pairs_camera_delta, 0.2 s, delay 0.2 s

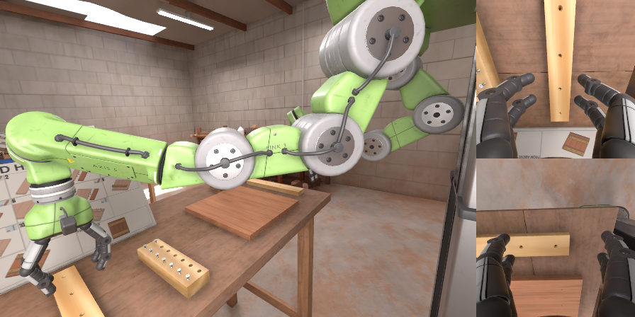R 263 75 955, 6 98 21, 75 10 -66, 126, tips 18 -74 147, 18 74 147, -18 75 146, -18 -74 147. L -314 215 414, 6 97 22, -69 20 -70, 61, tips 19 39 146, 18 -38 146, -18 -38 146, -18 38 146. Base. Camera 364, -6 -98 -21

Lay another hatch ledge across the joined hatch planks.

R: position x=+0 y=+0 z=+0 thumb thumb_x=+0 thumb_y=+0 thumb_z=+0 index index_x=+0 index_y=-1 index_z=+0 middle middle_x=+0 middle_y=+0 middle_z=+0 ring ring_x=+0 ring_y=+0 ring_z=+0 | L: position x=-3 y=+2 z=-10 rotation rx=-0.5 ry=-2.5 rz=-0.3 grip=+1 thumb thumb_x=+0 thumb_y=+0 thumb_z=+0 index index_x=+0 index_y=+0 index_z=+0 middle middle_x=+0 middle_y=+0 middle_z=+0 ring ring_x=+0 ring_y=+0 ring_z=+0 | base forward=+0 left=+0 turn_left=+0.0
